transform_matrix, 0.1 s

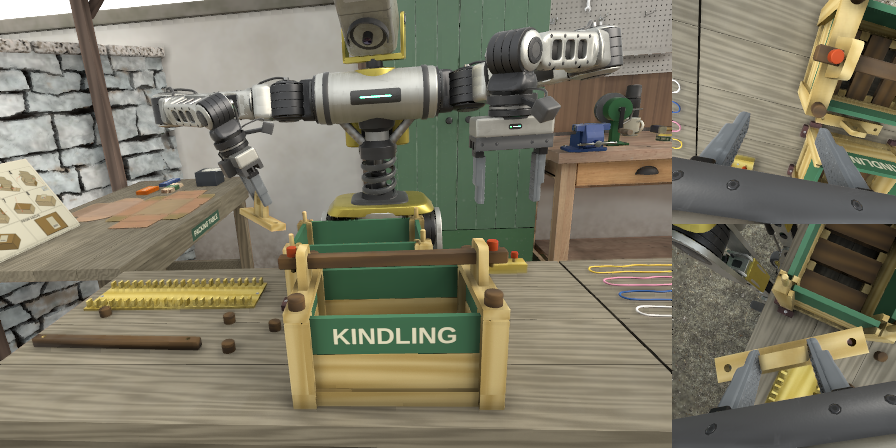R 247 -265 211, -20 29 -93, 81 59 1, 50. L 488 201 258, 0 0 -100, 2 -100 0, 73. Base. Camera 1173 2 433, -95 -10 -30, -9 99 -7
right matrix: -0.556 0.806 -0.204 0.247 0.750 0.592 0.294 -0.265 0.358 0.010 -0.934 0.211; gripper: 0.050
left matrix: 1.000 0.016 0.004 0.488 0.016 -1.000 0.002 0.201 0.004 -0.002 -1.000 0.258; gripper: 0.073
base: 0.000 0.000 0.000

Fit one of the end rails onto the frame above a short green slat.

right matrix: -0.321 0.940 -0.116 0.264 0.859 0.341 0.381 -0.227 0.398 0.022 -0.917 0.233; gripper: 0.040
left matrix: 1.000 0.016 0.004 0.488 0.016 -1.000 0.001 0.201 0.004 -0.001 -1.000 0.258
